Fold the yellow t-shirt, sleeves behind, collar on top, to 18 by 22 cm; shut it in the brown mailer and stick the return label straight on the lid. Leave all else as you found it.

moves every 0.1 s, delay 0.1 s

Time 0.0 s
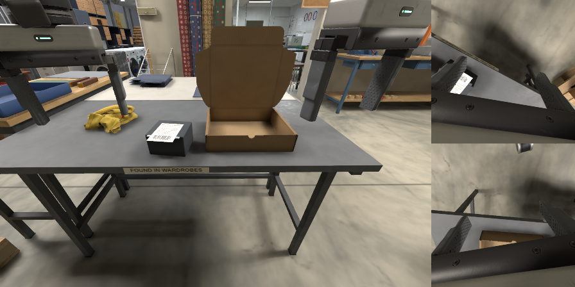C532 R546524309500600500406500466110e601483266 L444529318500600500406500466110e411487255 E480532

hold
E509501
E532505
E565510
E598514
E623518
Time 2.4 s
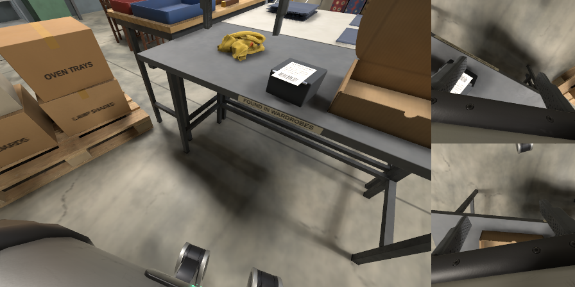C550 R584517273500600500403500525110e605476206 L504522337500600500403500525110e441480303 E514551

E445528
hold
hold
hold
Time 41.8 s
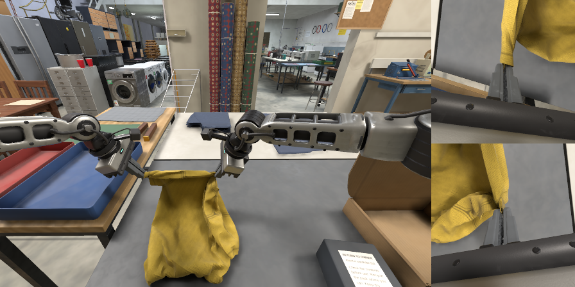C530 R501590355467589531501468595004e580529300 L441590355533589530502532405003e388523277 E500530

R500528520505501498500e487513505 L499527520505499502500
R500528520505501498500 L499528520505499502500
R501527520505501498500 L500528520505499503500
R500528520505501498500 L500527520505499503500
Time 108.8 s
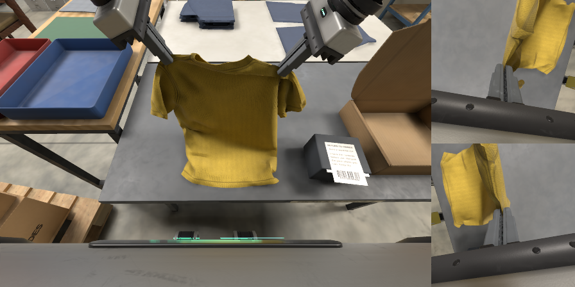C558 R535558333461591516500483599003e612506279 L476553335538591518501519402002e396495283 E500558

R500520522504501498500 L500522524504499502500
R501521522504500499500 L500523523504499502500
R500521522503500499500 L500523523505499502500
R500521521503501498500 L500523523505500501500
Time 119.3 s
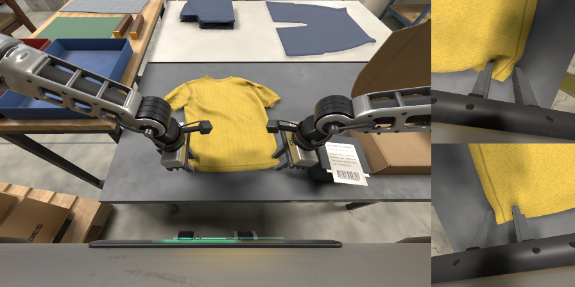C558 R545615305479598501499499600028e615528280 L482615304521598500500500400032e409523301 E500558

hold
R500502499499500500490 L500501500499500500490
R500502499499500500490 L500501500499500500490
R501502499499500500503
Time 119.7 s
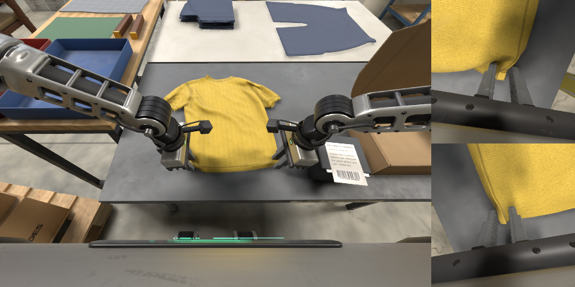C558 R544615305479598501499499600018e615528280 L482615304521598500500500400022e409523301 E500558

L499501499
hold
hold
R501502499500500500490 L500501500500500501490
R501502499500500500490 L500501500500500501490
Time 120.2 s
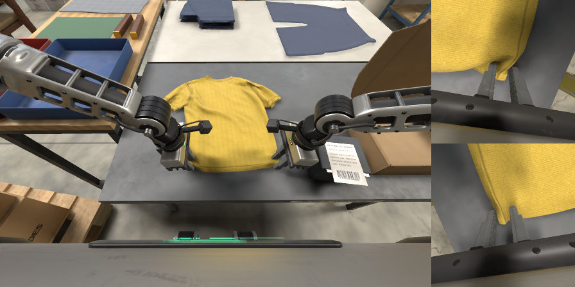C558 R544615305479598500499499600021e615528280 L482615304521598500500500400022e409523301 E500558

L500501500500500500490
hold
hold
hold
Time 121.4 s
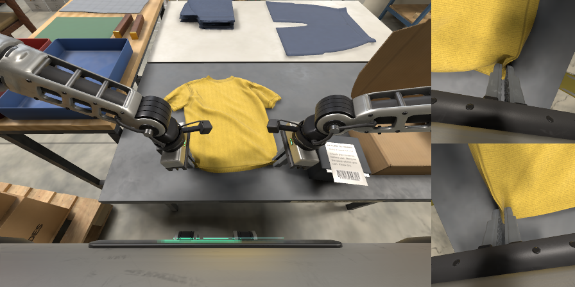C558 R545615305478598500499499600007e615528280 L482615304521598500500500400007e409523301 E500558

L500501500500500501495
hold
hold
hold
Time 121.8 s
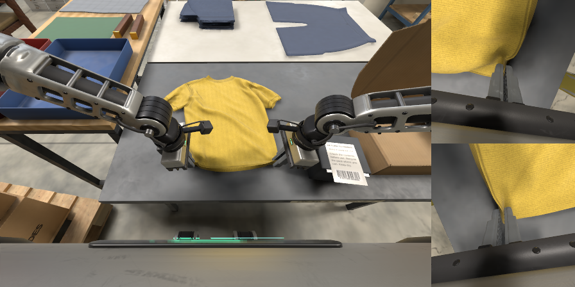C558 R545615305478598500499499600007e615528280 L482615304521598500500500400003e409523301 E500558

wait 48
R499490502500501501500 L496489503499500498500
R498477504500501503500 L492476505499500496500
R497470506500500504495 L490469506500500496500
R497469505500499504500 L490470506500500497500
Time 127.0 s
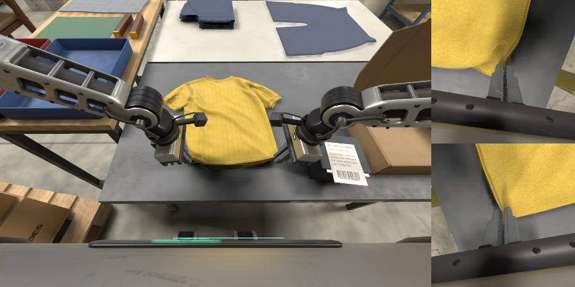C558 R544609306476597501500499600006e616526278 L479609305524597500500500400003e405520299 E500558

R498470506499500503500 L491470507500500496500
R498470507500500504500 L491470507500500496500
R497468511500500504500 L492468511500500497500e486485485
R498466515500500503500e499487499 L493467516500500497500e489487487
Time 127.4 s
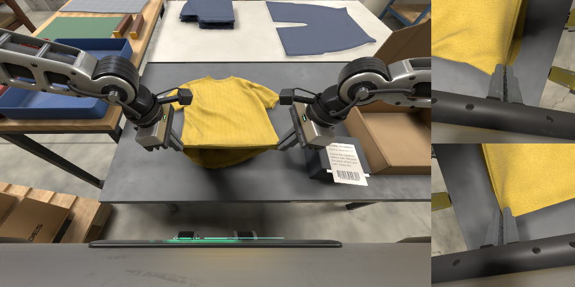C558 R543596309470595500499499600003e619522274 L475596308530596500500500400003e396515291 E500558

R498466519500500503500 L494466519500500497500e492489489
R498466519500500503500 L494466519500500497500
R498466519500500503500 L494466519500500497500
R498465519500500503500 L494466519500500497500
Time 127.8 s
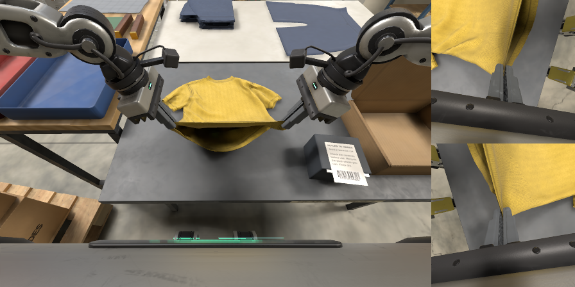C558 R542581317466594500500500600003e618517274 L473581316534594500500500400003e392509286 E500558

R498465519500500502500 L494466519500500498500
R498470516500500502500 L495469516500500498500
R499490502500500502500 L497490502
R499512486 L498512486
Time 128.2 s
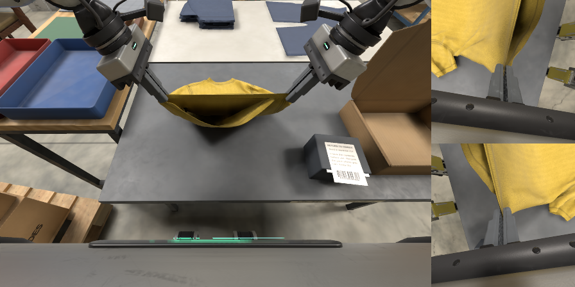C558 R541568323463593500500500600003e616514276 L471567323538593500500500400003e391507284 E500558

R500523477 L499523477e492505493
R500523476 L499523476e494504494
R500523476 L499523477
R500524477e505504491 L499524477
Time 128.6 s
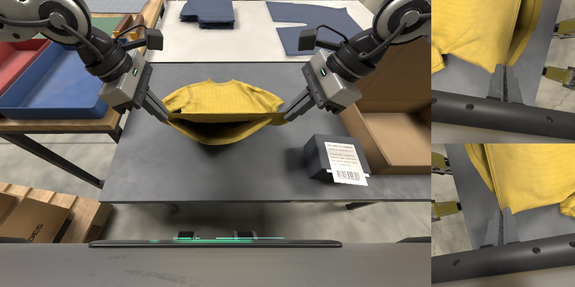C558 R541577314462593500500500600003e619517273 L470576314537593500500500400003e388509281 E500558

R500524477e504505492 L499524476
R500523478 L499523477
R500523481500500499500 L500522481500500501500
R500523485500500497500 L500523485499500502500
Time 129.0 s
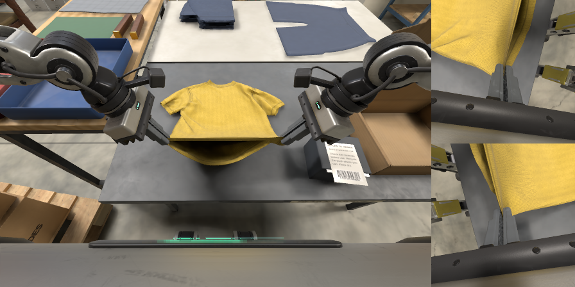C558 R541587305462593500500500600003e622519269 L470586304537593500500500400003e386512279 E500558

R500523487500500497500 L499523487499500503500
R500523487500500497500 L499523487500500503500
R501523487500500497500 L500523486500500503500
R501523487500500497500 L500523487500500503500
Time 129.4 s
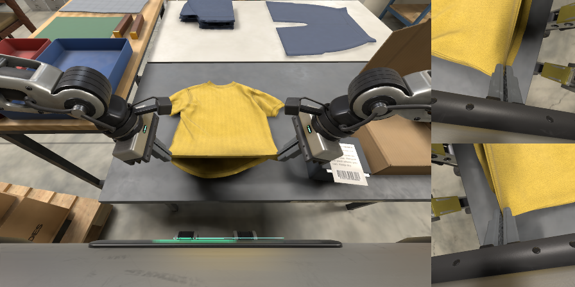C558 R541597299466594500500500600003e622523269 L470596298534594500500500400003e387516282 E500558

R500523487500500497500 L500523487500500503500e505517507
R500522487500500497500 L500522488500500503500
R500518490500500497500 L500518490500500503500
R500514494500500496500 L500514493500500504500
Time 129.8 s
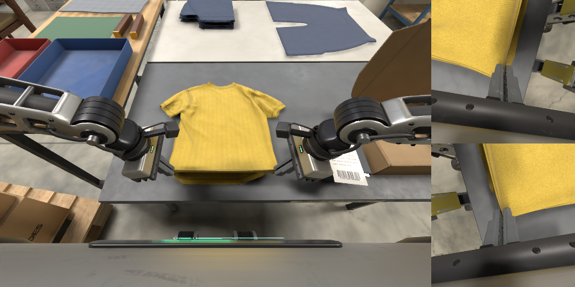C558 R541606293470596500500500600003e621526272 L470606293530596500501499400003e389522285 E500558

R501511495500500496500e494500510 L500512495501500504500
R501511495500500496500e494500510 L499511496500500504500
R500511495500500496500e495503509 L499511495500500504500
R500511495500500496500 L500511495500500504500
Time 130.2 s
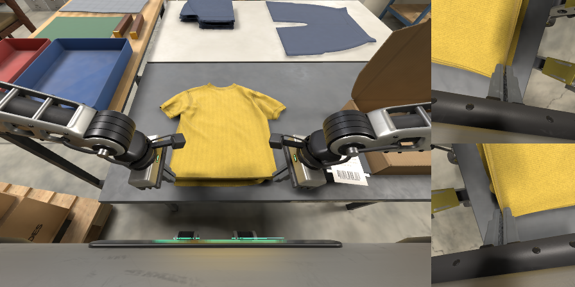C558 R541611291476597500500500600003e618527276 L470611291524597500501500400003e392525288 E500558

R500506498 L500507497
L499502499500500501500
hold
R501501500
R501501500500500499510 L500500500500500500510
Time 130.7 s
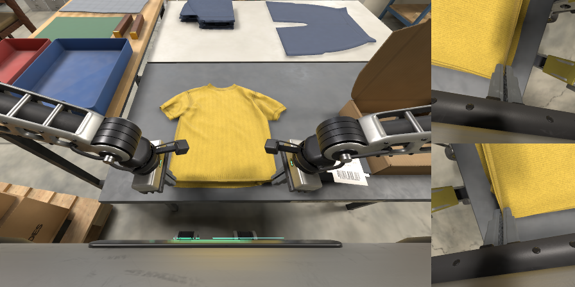C558 R541614290478598500500499600003e617529278 L470614290521598500501500400003e394527290 E500558

R500501500500500499507 L500500500500500500508
hold
R500500500
R500500500500500501512 L501500500500500500511
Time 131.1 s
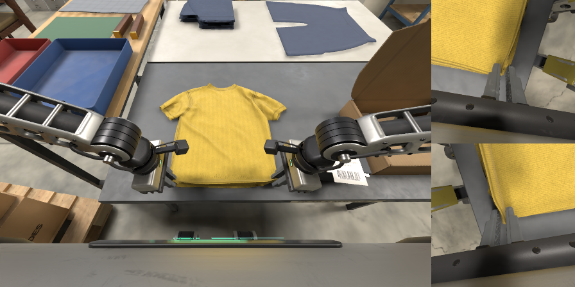C558 R541614290479598500500500600010e616529278 L470614289521598500501500400011e394527290 E500558

hold
R500500500500500500500 L500500500
hold
hold
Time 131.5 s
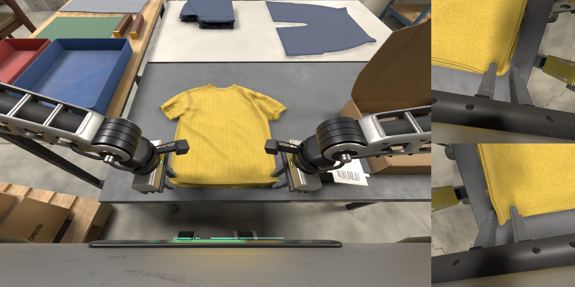C558 R541614290479598500500500600022e616529278 L470614289521598500501500400022e394527291 E500558

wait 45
R500499499 L500499500500500500503
R501495497 L499495498
R503491496500500500503 L497491495
R503489495 L497489494
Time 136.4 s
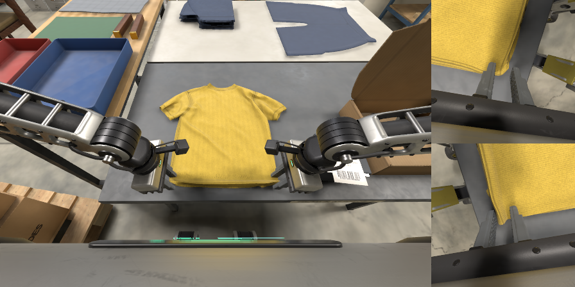C558 R541613289479598500500500600022e617529277 L470613289521598500501500400025e394527290 E500558

R502488494 L497488495
R500484498 L496484499
R498479503 L496479502
R497477505 L496477504
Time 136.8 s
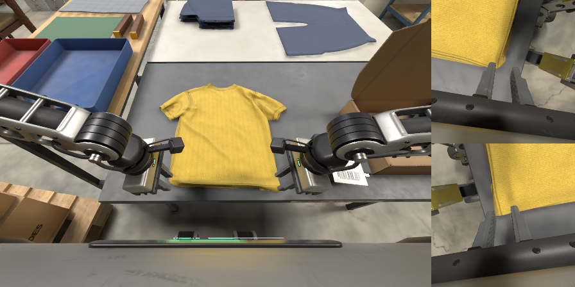C558 R542607288479598500500499600025e619527274 L468607287521598500501500400025e391524287 E500558

R497478504 L496479505e494485492
R498486502 L497487503e496488495
L499495501
hold
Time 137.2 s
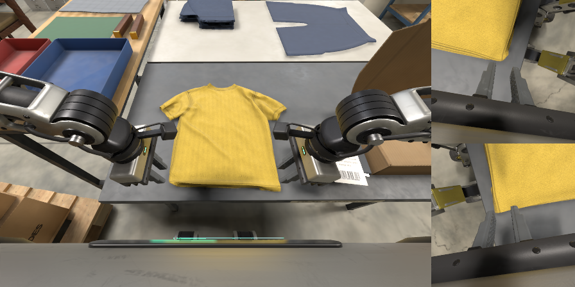C558 R541599290479598500500499600025e619523274 L467599289521598500501500400025e388518284 E500558

hold
hold
R490498502499507499500 L496498510500494500500
R481496505498513498500 L492496521500487500503
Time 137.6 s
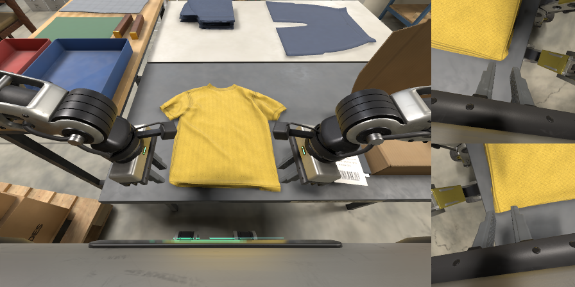C558 R540599290479598500501500600025e619523274 L467599289521598500501500400025e388518284 E500558

R477495506498516498500 L489495526500483500500
R477495505499517499503e477495527 L490495525501483500500
R478495504499517499500 L490495525501483499500
R478495505498516498500 L490495525501484499500
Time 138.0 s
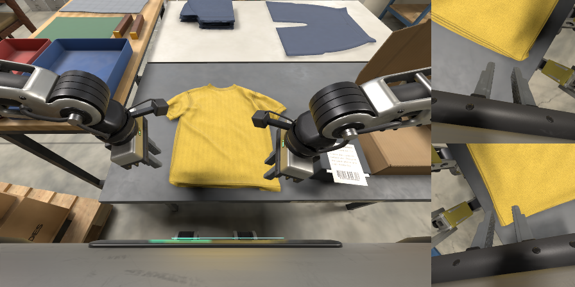C558 R530597292482598503524502597028e611522285 L462597300521598506525500403028e386517281 E500558

R477495505498516498500 L490495525500484500500
R477495505499517499500 L490495525500484500503
R478495505499517499500 L490495525501483500500
R478495505498516498503 L490495525501483500500
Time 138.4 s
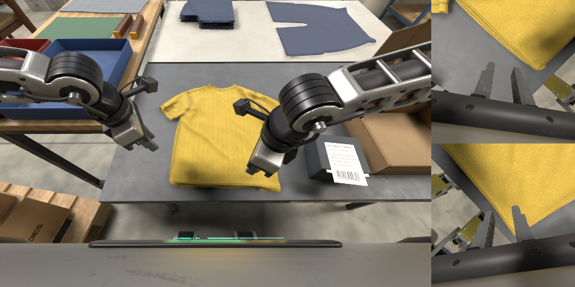C558 R521595294485599504548503588028e600521295 L458595311519598511548500412031e384517279 E500558

R478495505498516498500 L490495525501484500500e500495500
R478495505498516499500e473496514 L490496525501484499500e502495501
R478495504498516499500 L490495524501484499500
R477495504499516499500 L491495524500484500500
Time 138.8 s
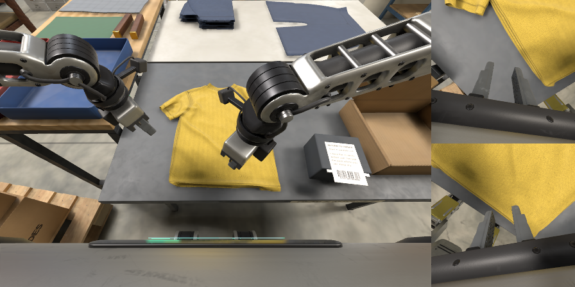C558 R511592296489599504567504574028e588520302 L454592322517597517568501427031e385516279 E500558

R474500501499516498500 L494499524500484500500
R472504498498516498500 L498503525501484500500
R470506496498516499500 L500504525501484500500
R470505496499516499500 L500504524501484500500
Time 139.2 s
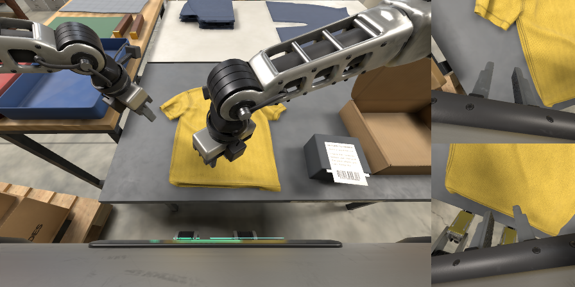C558 R500593296493600504583504555031e575521307 L452592332512597521584501445031e387515282 E500558

R470505496499515499500 L500504524500484499500
R470506496498515499500 L500503524501485499500
R471506496498516498500 L500504524501485500500
R471506496499516498500 L500504524501484500500e514500513
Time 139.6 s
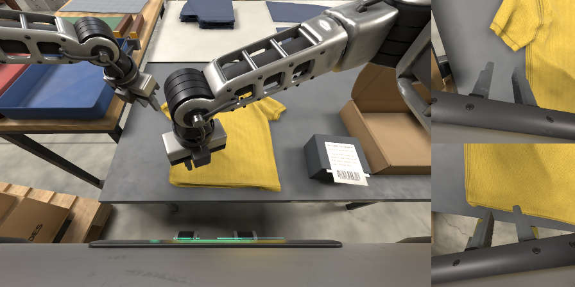C558 R487595294496600503594503534031e560524310 L452594343508597523594500466031e392516288 E500558

R470505496499515499500 L500504524500484499500e515499513
R470505496499515499500 L500504523500485499500
R470506496498516499500 L500504523501485500500
R472505496498515499500 L500503522501485500500
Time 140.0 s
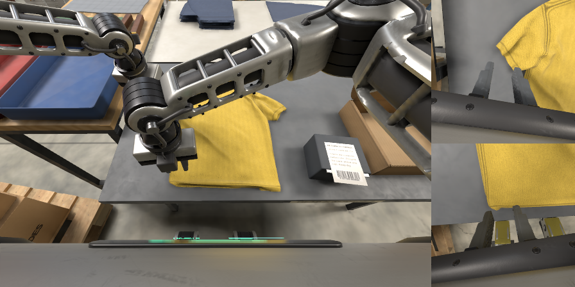C558 R474598292499600501599501512031e545527309 L452596353503597525599500489031e399517294 E500558

R482503497499509500500 L500501514501491500500
L500500505
hold
L500500500500500500500
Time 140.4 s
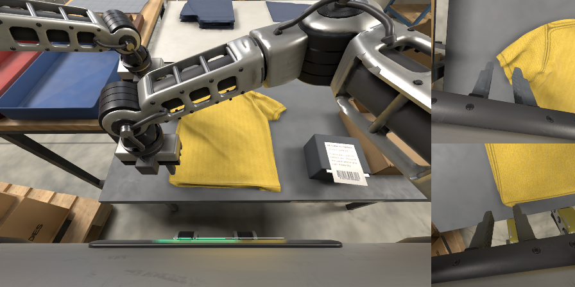C558 R468599291500600500600500500031e537530308 L452596358500597526600500500031e403518297 E500558

R500502501 L500502500
R500511502 L500513502
R501520502 L500524503
R501525502 L499530504
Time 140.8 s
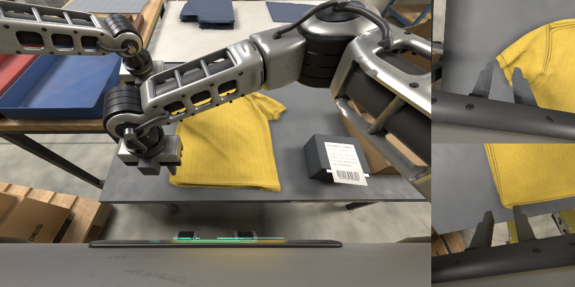C558 R468602292499600500600501500031e537531308 L452600358500597526600500500031e403519297 E500558

R501525502 L499529504
R500521502 L499524502
R500517500 L500518500
R500515500 L501515500
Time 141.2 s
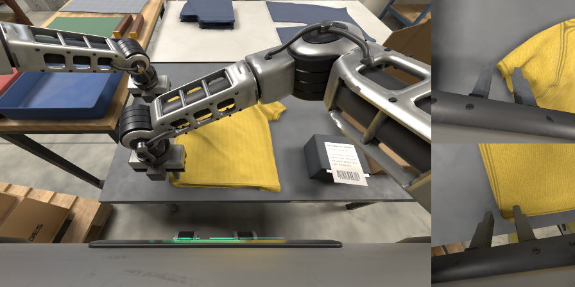C558 R468612293499600500600501501031e537536307 L451611359500597526600500500031e406526299 E500558

R500513500500500500494 L500513501500500500495
R500508500 L500508500
R501503500500500500492 L501502500500500500488
L501502500
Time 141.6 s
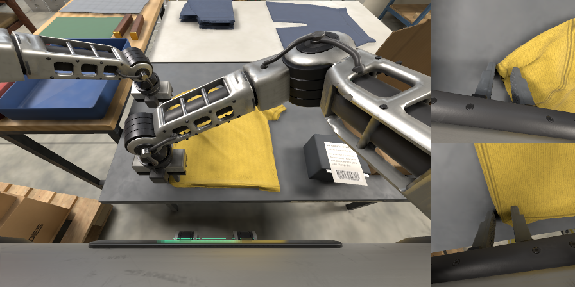C558 R468616293500600500600500501019e536539306 L451615360500597526600500500019e407529300 E500558

R501503501500500500490 L501501500500500500491
R502503500500500500490 L501501500
R502503500501500500497 L501501500500500500497
R502503501
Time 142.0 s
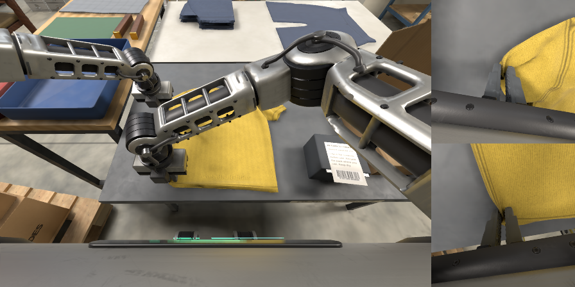C558 R469616293500600500600500501004e536539306 L452615360500597526600500500004e407529300 E500558

R502503501500500500500 L501502500
L502502500
R502503500
R502503500
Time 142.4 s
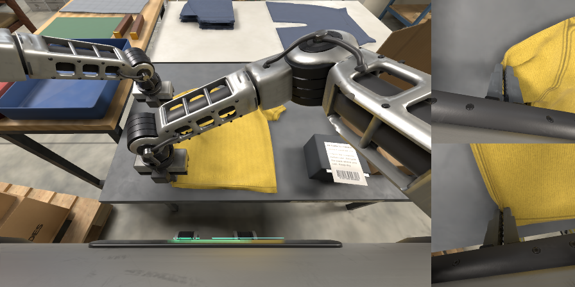C558 R469616293499600500600501501004e537538307 L453615360500597526600500500004e407529300 E500558

hold
hold
R505495500500500503500 L508487500500500501500e503489502
R507488500500500506500e517490506 L515472500501500502500e505481505
R509485500500500507500 L521466501502500502500e507480503
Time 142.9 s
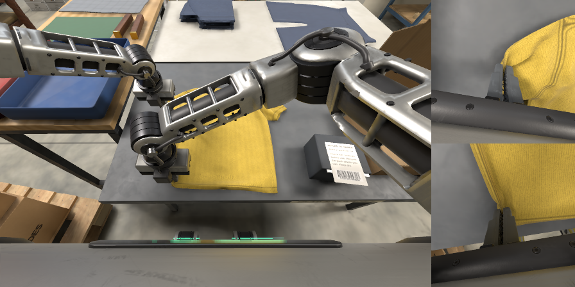C558 R471614292496600500600504501003e539538307 L455611359500596526600500500004e408527300 E500558

R509486499500500507495 L522470500502500502500e511484505
R509488500500500507500 L524474501501500502500
R511490500500500508500 L527477501501500502500
R512492500500500508500 L529481500502500502500
